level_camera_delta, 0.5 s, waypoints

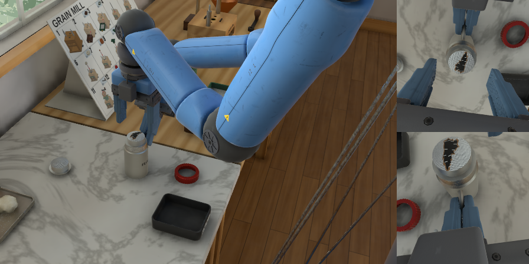R -82 721 950, -24 70 -67, -94 0 34, 6. L -97 633 901, 0 100 0, 91 0 -42, 70. Base. Camera 783, 4 59 81, 100 -7 0

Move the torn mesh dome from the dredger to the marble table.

R500500500500500500494 L497511500500500501500 B500500500
